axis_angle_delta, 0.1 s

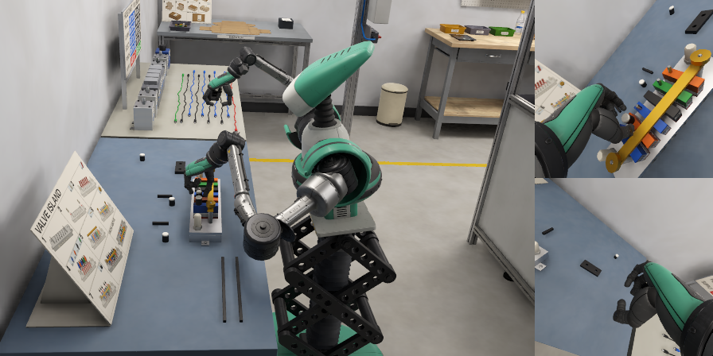R 380 -418 224, 0 2 -100, 100 0 0, 16, tips 17 25 106, 17 68 108, 7 44 74, -10 40 66, -21 39 59. L 442 48 104, 0 -3 -100, -94 35 -1, 18, tips 16 -24 124, 15 -70 125, 6 -43 74, -10 -40 66, -21 -39 59. Base. Camera 421 1564 897, -11 -89 -44, -99 9 7

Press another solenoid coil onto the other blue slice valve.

right gripper: 1.6; thumb: 0.0 0.0 0.0; middle: 0.0 0.0 0.0; ring: 0.0 0.0 -0.1; little: 0.0 0.0 0.0
left position: 0.3 0.4 1.9; gripper: 1.8; thumb: 0.0 0.1 0.0; index: 0.0 0.0 0.0; middle: 0.0 -0.1 0.0; ring: 0.0 0.0 0.0; little: 0.0 0.0 0.0
base: 0.0 0.0 0.0
